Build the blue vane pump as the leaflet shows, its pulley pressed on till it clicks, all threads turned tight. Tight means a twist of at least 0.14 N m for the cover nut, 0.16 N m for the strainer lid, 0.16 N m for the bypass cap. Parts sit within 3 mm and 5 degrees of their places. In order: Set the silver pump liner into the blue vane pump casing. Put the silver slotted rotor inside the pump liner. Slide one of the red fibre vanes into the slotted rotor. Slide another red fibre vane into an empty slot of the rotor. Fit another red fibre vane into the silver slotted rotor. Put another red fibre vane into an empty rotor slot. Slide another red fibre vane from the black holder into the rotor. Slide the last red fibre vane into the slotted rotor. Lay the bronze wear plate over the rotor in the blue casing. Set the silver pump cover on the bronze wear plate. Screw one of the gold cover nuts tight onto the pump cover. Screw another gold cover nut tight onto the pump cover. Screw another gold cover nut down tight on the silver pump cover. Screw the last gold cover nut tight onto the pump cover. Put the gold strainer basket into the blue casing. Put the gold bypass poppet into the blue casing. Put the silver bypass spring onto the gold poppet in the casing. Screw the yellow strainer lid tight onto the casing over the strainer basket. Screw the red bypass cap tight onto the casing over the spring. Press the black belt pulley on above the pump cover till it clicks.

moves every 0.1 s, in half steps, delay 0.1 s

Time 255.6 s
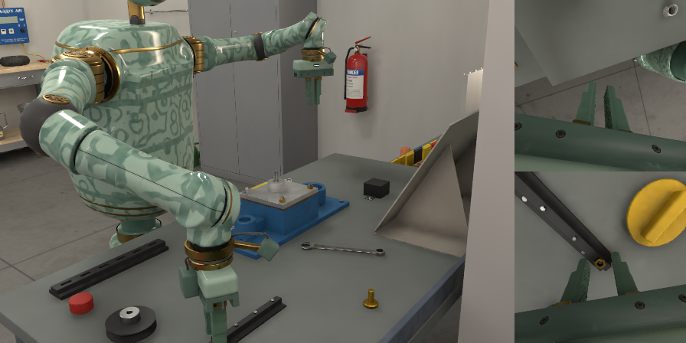C518 R481615417498600500534500406030e421537447 L541568635500600499404500472013e502529694

hold
hold
R500500500
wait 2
R500484500
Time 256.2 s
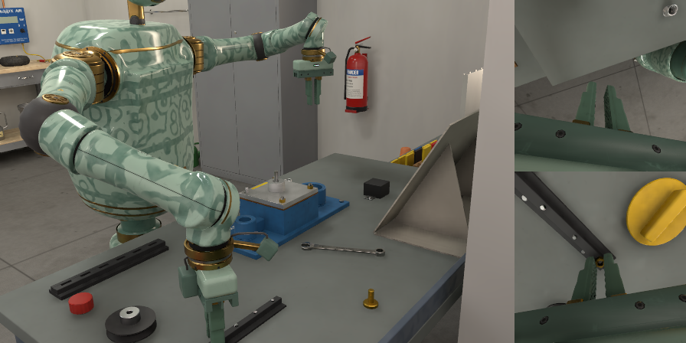C518 R481615417498600500534500406012e421537447 L541568635500600499404500472013e502529694

R499466502
R499448507498496499500
R501440521500488500500
R503450548500474500500
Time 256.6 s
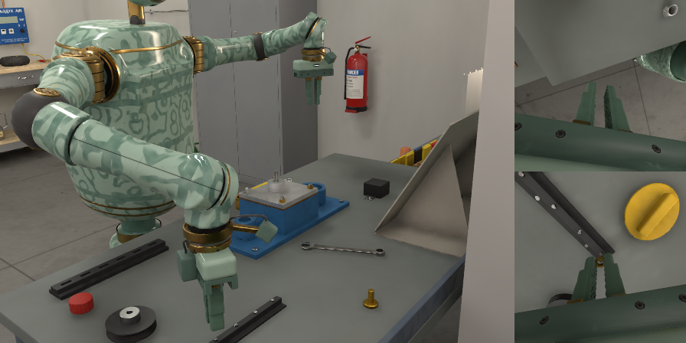C518 R481607418499600499536500407012e419534447 L541568635500600500404500472013e502529694

R507466576500458500500
R507478595502446501500
R509484606502438501500
R508488610502436501500
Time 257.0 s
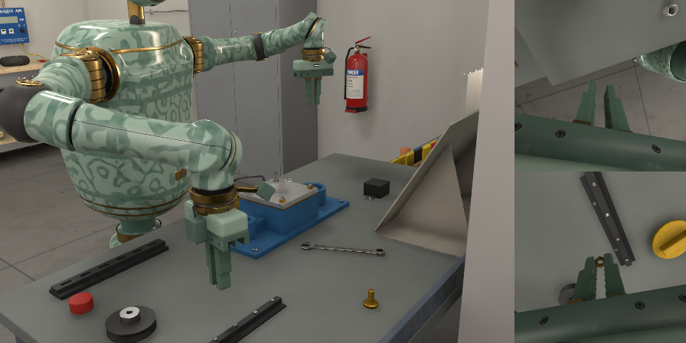C518 R483600434499600499564500423012e414531446 L541568635500600500404500472013e502529694

R508488610502436501500
R509488609502436501500
R510486611502436501500
R510486611500436500500e536486505
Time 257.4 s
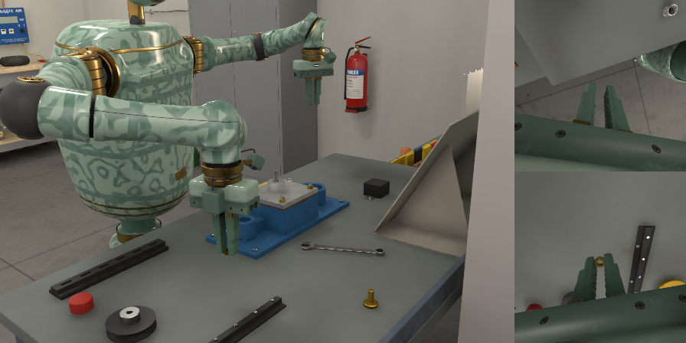C518 R485598457499600499592500460012e415529446 L541568635500600500404500472013e502529694

R510488611502436501500
R510488611502436501500
R510488611502436501500
R510486611502436501500
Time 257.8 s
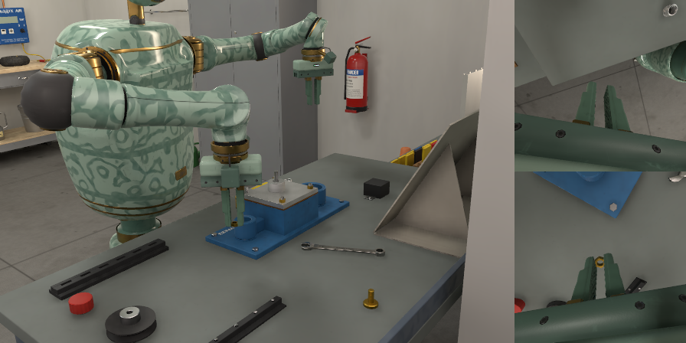C518 R487595480499600498600501506012e424527448 L541568635500600500404500472013e502529694

R510486611502436501500
R510486611503436500500
R509488609503438500500
R509488609500438500500
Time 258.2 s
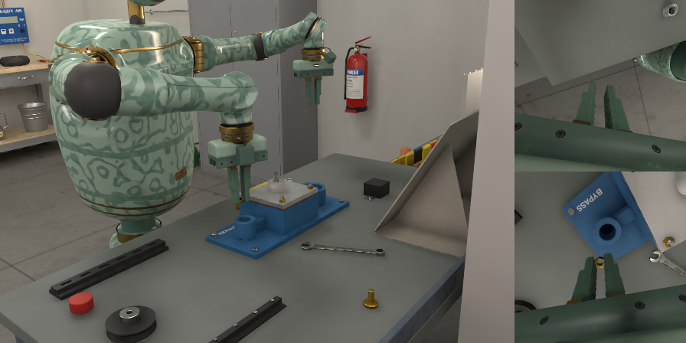C518 R489592503499600499586501551012e438525452 L541568635500600500404500472013e502529694

R508488607500438500500
R506490596502444501500
R505494578503456500500
R503498545503474500500
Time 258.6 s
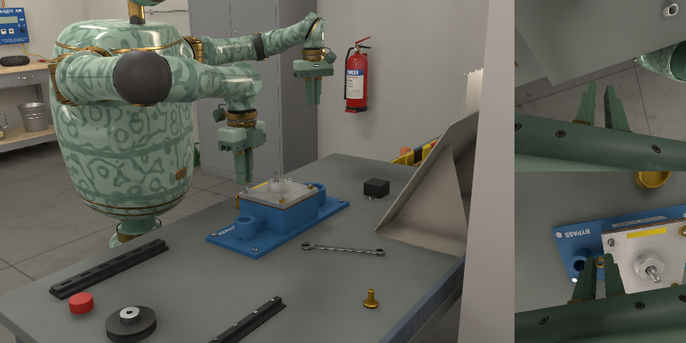C518 R491590524499600498557502582012e455522463 L541568635500600500404500472013e502529694

R501500516
hold
hold
hold
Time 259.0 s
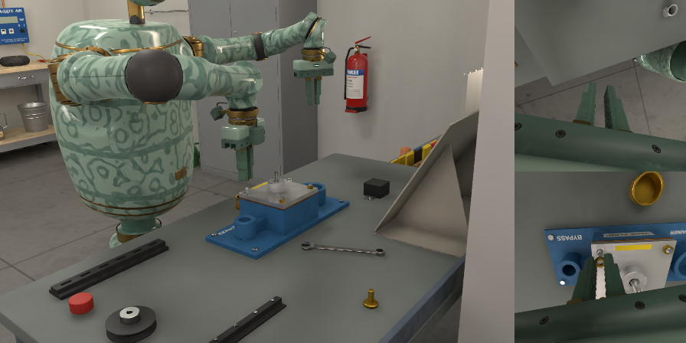C518 R492590528499600499551501586012e459522466 L541568635500600500404500472013e502529694

hold
R500502500
R500508500
R498516499
R498522499
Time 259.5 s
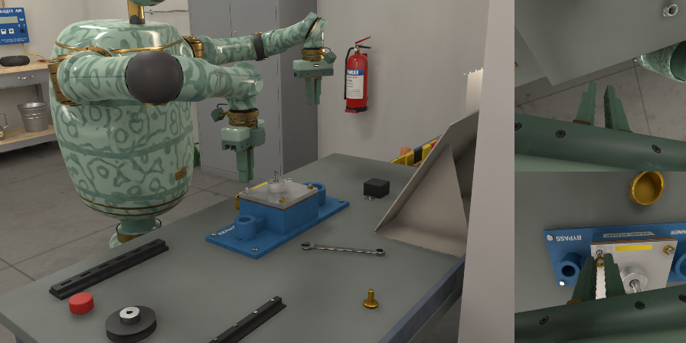C518 R492591528499600499551501586012e459522466 L541568635500600499404500472013e502529694

R498524499
R499522502
R499514502
R500508500
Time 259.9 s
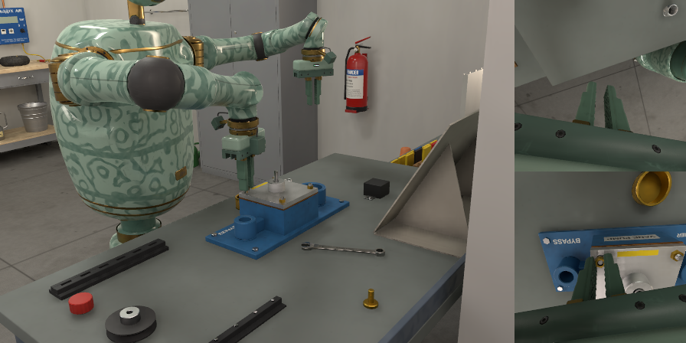C518 R492596528499600499551501586012e459525466 L541568635500600499404500472013e502529694

hold
R500502500
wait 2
R500502500500544500500
R500502500500588500500
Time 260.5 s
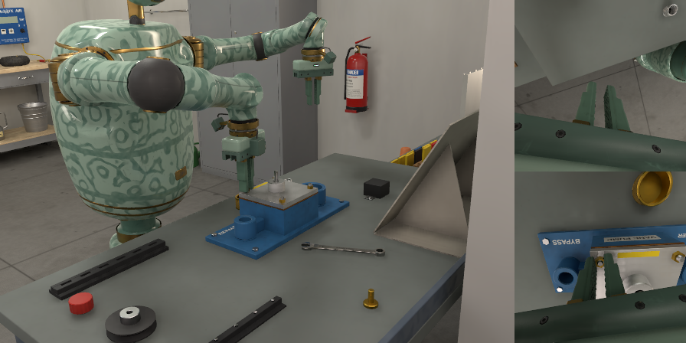C518 R492597528499600499551501586012e460526466 L541568635500600499404500472013e502529694

R500502500500608500500
R500502500500610500500
R500502500500608500500
R500502500500610500500
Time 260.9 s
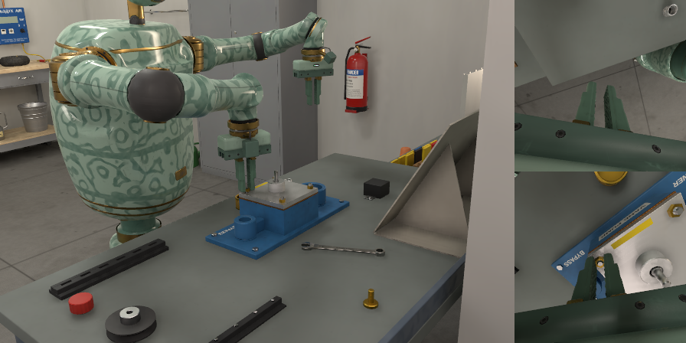C518 R492597528499600499594501533012e459530466 L541568635500600499404500472013e502529694

R500502500500610500500
R500502500500610500500
R500500500500608500500
R500500500498610499500
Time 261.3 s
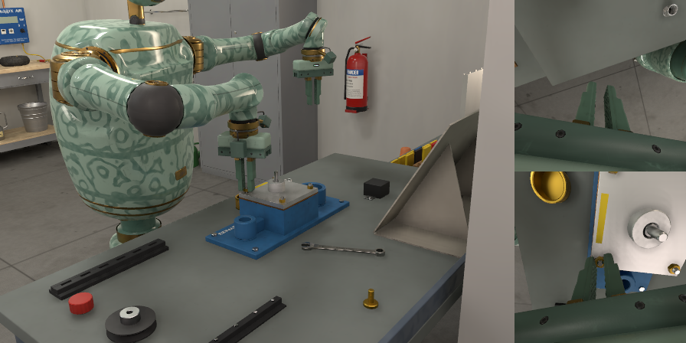C518 R492597528499600499590500456012e458536466 L541568635500600499404500472013e502529694

R500500500500610500500e494538501
R500500500500608500500
R500500500500608500500
R500500500501608498500
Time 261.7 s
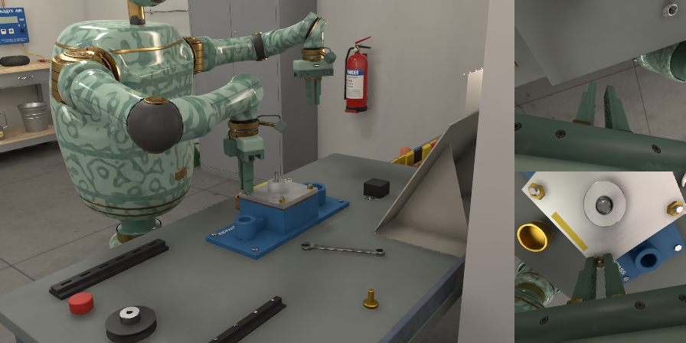C518 R492597528499600499531499405012e457543466 L541568635500600499404500472013e502529694

R500500500498608499500
R500500500500608500500
R500500500500606500500e495522504
R500500500500608500500e497508500
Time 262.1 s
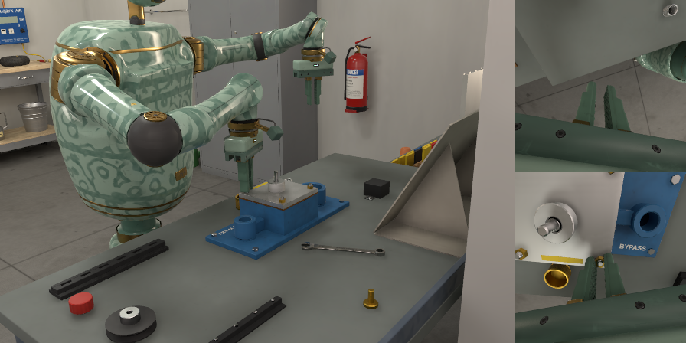C518 R492597528499600499454499411012e456550467 L541568635500600499404500472013e502529694

R500500500500608500500e498500499
R500500500498608499500e500502500
R500500500498608499500e500504500
R500500500500608500500e498500499
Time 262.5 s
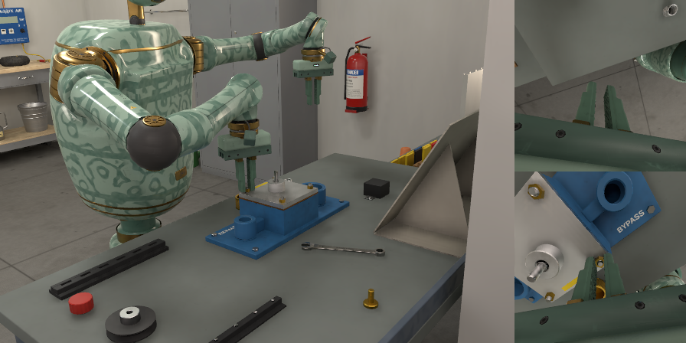C518 R492597528499600499408499460012e456551467 L541568635500600499404500472013e502529694

R500500500500608500500
R500500500500600500500
R500500500500564500500
R500500500500524500500
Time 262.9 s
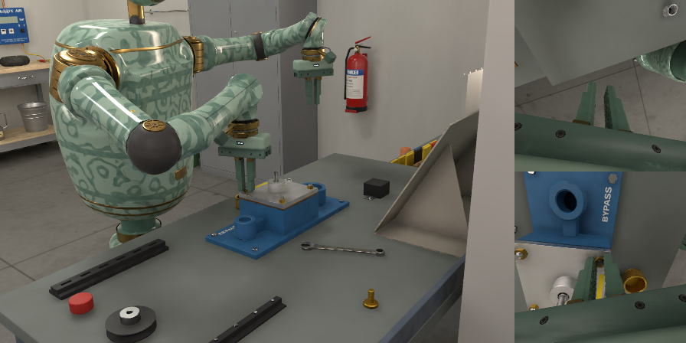C518 R492597528499600499410500545012e455554468 L541568635500600499404500472013e502529694

hold
hold
R500500500500500500510
hold
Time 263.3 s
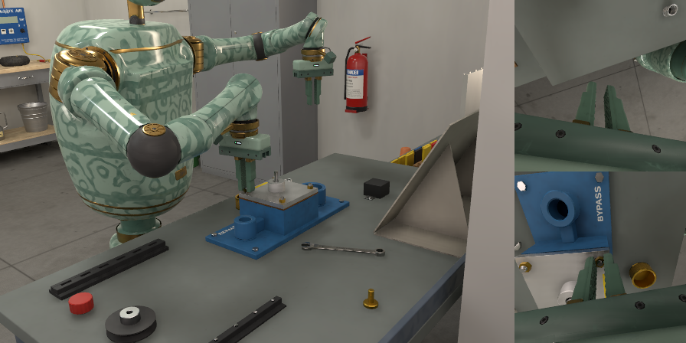C518 R492597528499600499416500554012e455554468 L541568635500600499404500472013e502529694

hold
hold
R498498499500492500500
R498498499500454500500
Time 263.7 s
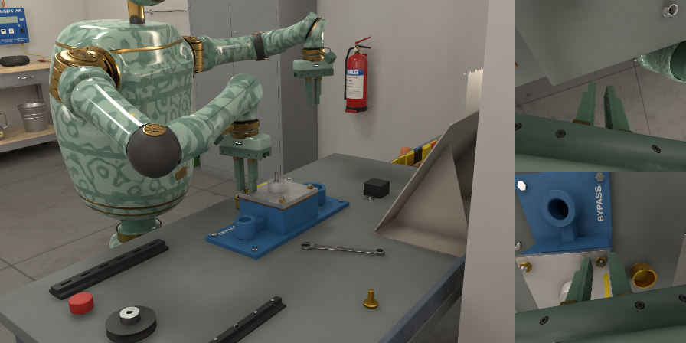C518 R492597528499600499416500554022e455555468 L541568635500600499404500472013e502529694

R500500500500414500500
R500500500500394500500
R499498502500392500500
R497498500500392500500
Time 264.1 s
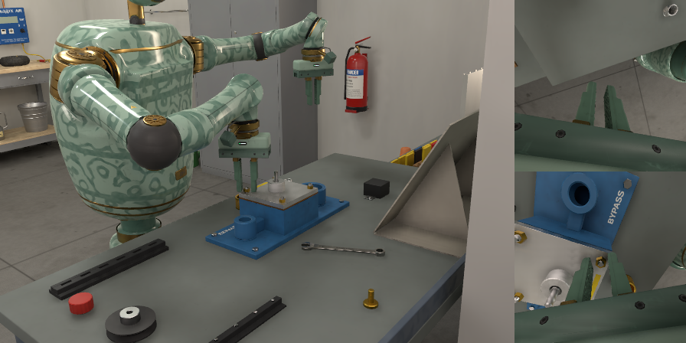C518 R492597528499600499400499505022e456550467 L541568635500600499404500472013e502529694

R498498499500390500500
R500500500500390500500
R500500500500390500500
R499498502500390500500
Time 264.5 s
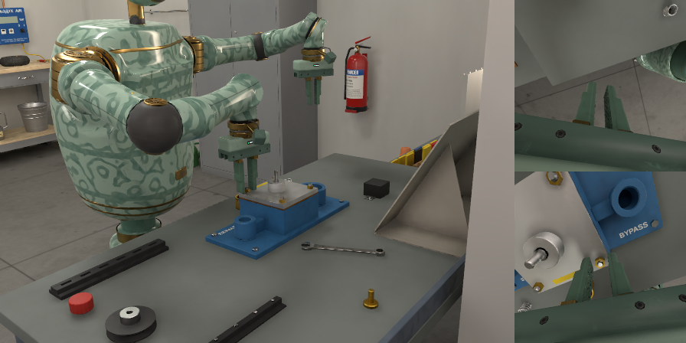C518 R492597528499600499427499432022e457542466 L541568635500600499404500472013e502529694

R499498502500390500500
R499500502500390500500
R498500499500390500500
R498498499502392501500
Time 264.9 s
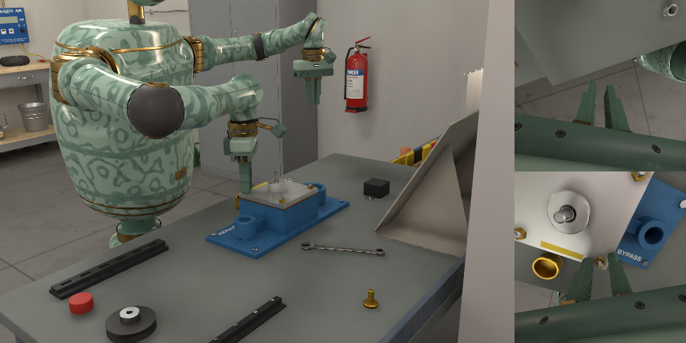C518 R492597528500600499499499400022e459535466 L541568635500600499404500472013e502529694

R500498500502390501500
R500498500500390500500
R500498500500390500500
R497500500500390500500
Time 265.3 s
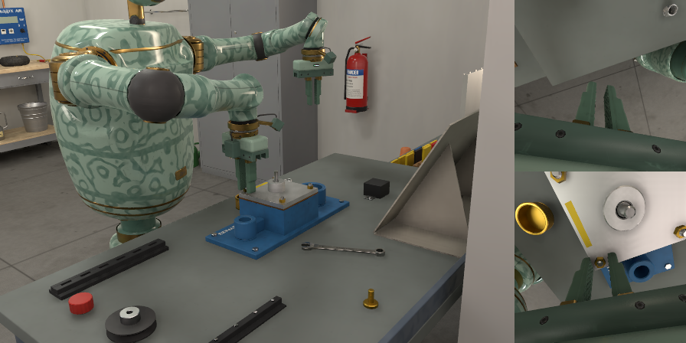C518 R492597528500600499571500430022e459529466 L541568635500600499404500472013e502529694

R497500500500390500500
R499498502500390500500
R500498500500390500500
R500500500500392500500
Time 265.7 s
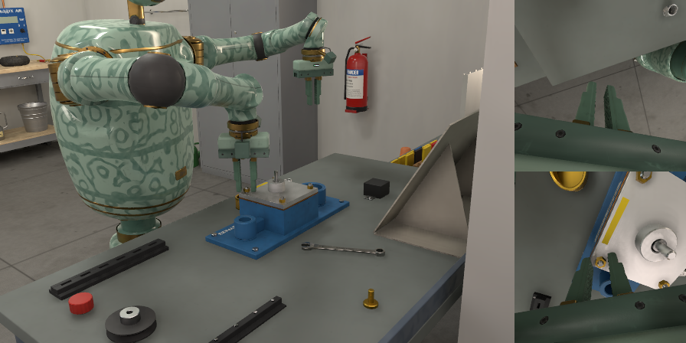C518 R492597528500600499600500503022e460523467 L541568635500600499404500472013e502529694

R500500500500392500500
R500498500500390500500
R498498499499390502500
R497500500499390502500
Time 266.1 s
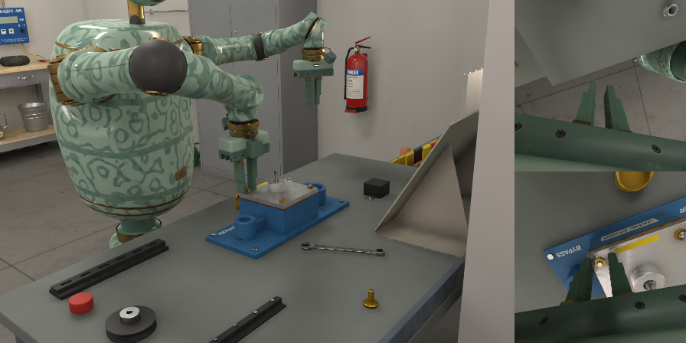C518 R492597528500600499568501574022e461518468 L541568635500600499404500472013e502529694

R499500502500398500500
R500500500500434500500
R498502499
R500502500500496500500
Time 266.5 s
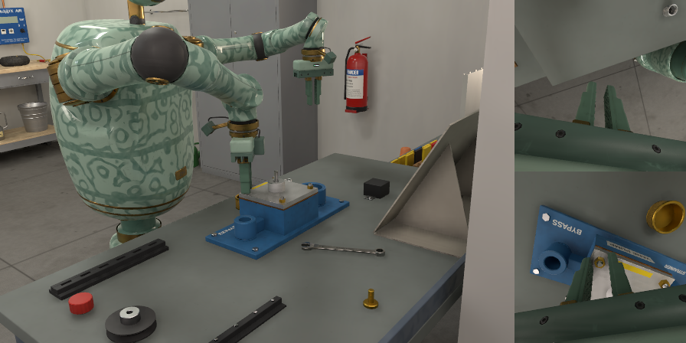C518 R492597528499600499506501600022e461514470 L541568635500600499404500472013e502529694

hold
hold
R497500500500500500478
hold
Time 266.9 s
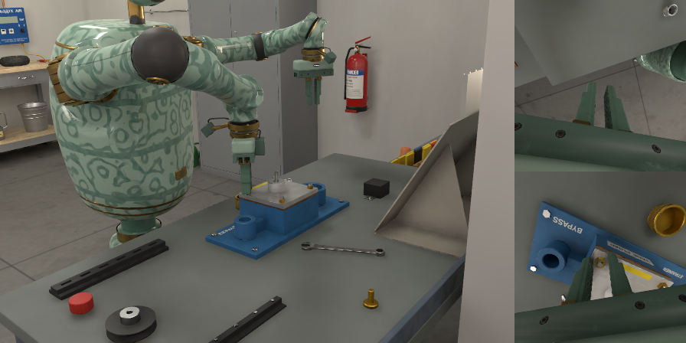C518 R492598528499600499504501600022e462514470 L541568635500600499404500472013e502529694

hold
hold
R499500502500508500500
R499500502500546500500
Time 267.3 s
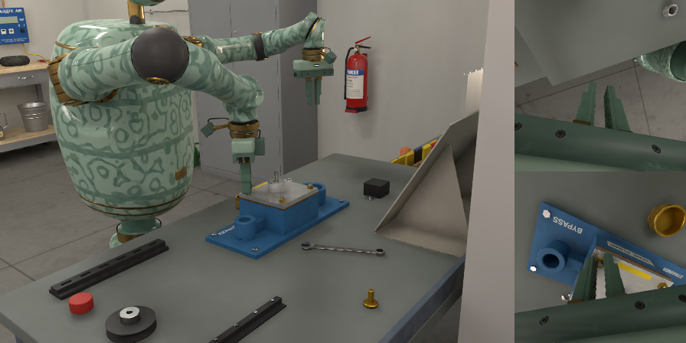C518 R492598528500600499505501600012e462514470 L541568635500600499404500472013e502529694

R499500502500586500500
R499500502500606500500
R499500502501610498500
R499498502501612498500
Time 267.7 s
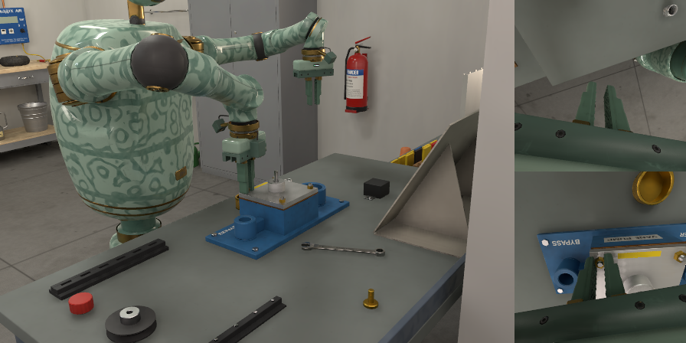C518 R492598528499600499553501585012e461517469 L541568635500600499404500472013e502529694

R499498502500612500500
R499498502500612500500
R499498502501610498500
R499498502501610498500
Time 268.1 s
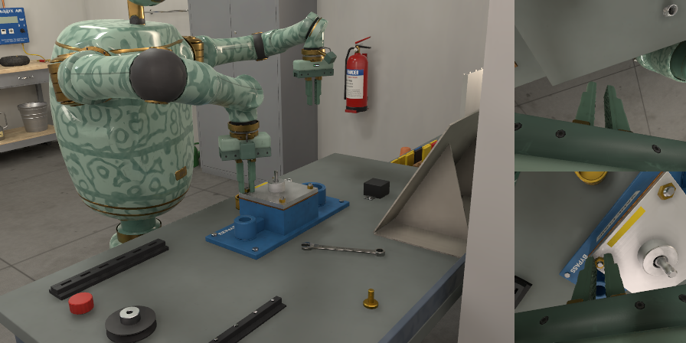C518 R492598528499600499599501511012e461522467 L541568635500600499404500472013e502529694

R499498502500612500500
R499498502500612500500
R499498502500612500500
R500498500500610500500
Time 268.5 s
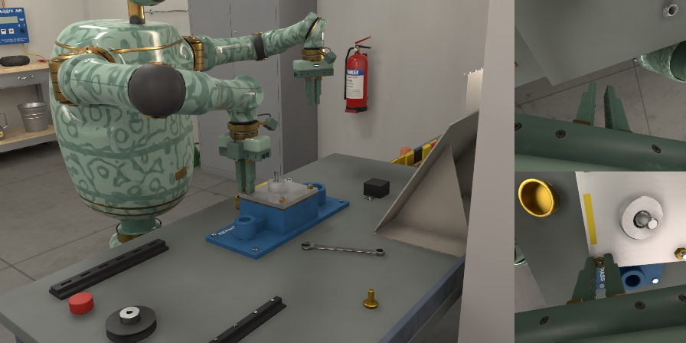C518 R492598528499600499583500444012e460528466 L541568635500600499404500472013e502529694

R500498500501610498500
R500498500498610499500
R500498500500610500500
R500498500501610498500
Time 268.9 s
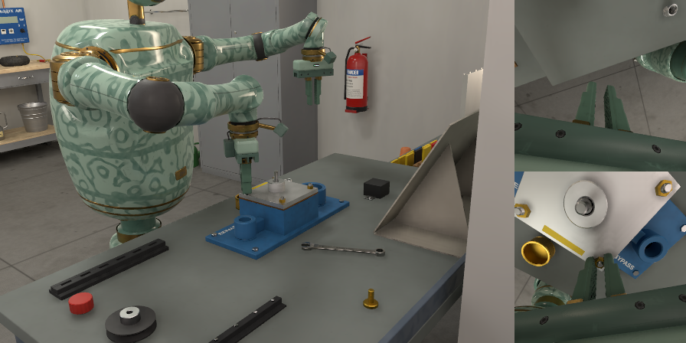C518 R492598528499600499507499400012e459534466 L541568635500600499404500472013e502529694

R500498500501610498500
R500498500500610500500
R501498498500610500500
R501498498500610500500
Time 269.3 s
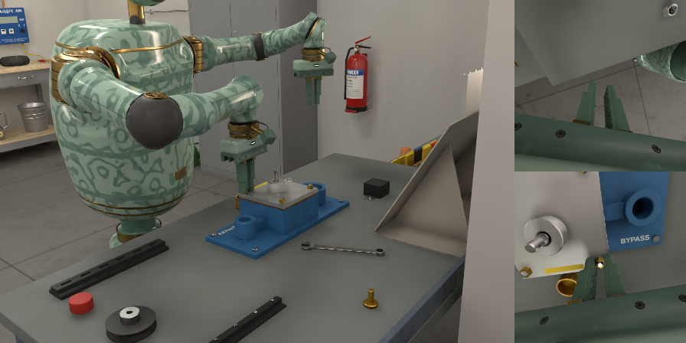C518 R492598528499600499433499426012e457540466 L541568635500600499404500472013e502529694

R501498498500610500500
R501496498498610499500e495538506
R501496498498610499500
R501496498500610500500
